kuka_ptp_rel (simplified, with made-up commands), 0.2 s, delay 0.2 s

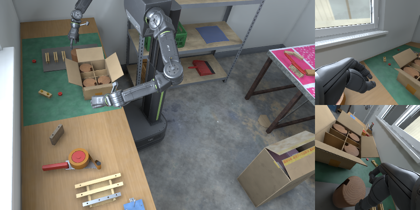R joints 31 76 -71 98 106 -24 -55, 402 -341 186, 0 0 -100, 63 77 0, 57, tips 9 -3 104, 17 35 53, 3 98 104, -9 32 50, -18 32 45. L joints 33 73 -54 89 125 -43 -23, 474 321 302, -19 -54 -82, -94 34 0, 7, tips 17 -29 105, 18 -49 105, 3 -49 105, -11 -50 102, -23 -57 92. Torso joints 924. Base. Camera 730 1180 1336, -39 -52 -76, -87 48 12

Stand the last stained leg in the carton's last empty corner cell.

R: PTP_REL {A1 -0.04, A2 -0.06, A3 -0.08, A4 0.09, A5 -0.26, A6 0.16, A7 0.23}
R: GRIP(57.1)
L: PTP_REL {A1 -0.02, A2 0.03, A3 0.00, A4 0.05, A5 0.02, A6 0.02, A7 0.00}
L: GRIP(8.1)
